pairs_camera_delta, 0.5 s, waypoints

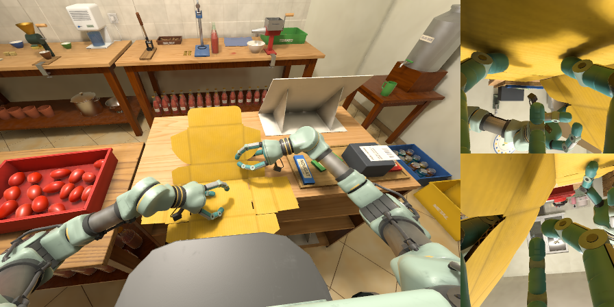R 37 23 631, -92 28 27, -24 15 -96, 29, tips 0 -40 147, 12 7 147, -12 7 147. L -40 150 592, 67 19 72, -70 -16 69, 62, tips 0 35 146, 35 -20 147, -36 -21 146. Base. Camera 1416, 0 -68 -73

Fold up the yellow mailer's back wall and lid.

R: position x=+10 y=+21 z=-30 rotation rx=+23.1 ry=-8.8 rz=-5.2 grip=-21 thumb thumb_x=+0 thumb_y=+1 thumb_z=-1 index index_x=-8 index_y=-5 index_z=-2 middle middle_x=+8 middle_y=-4 middle_z=-2 | L: position x=-3 y=+7 z=+7 rotation rx=-1.7 ry=-0.6 rz=-0.4 grip=+19 thumb thumb_x=+0 thumb_y=+29 thumb_z=+1 index index_x=+0 index_y=-1 index_z=+0 middle middle_x=+0 middle_y=+0 middle_z=+0 | base forward=+0 left=+0 turn_left=+0.0
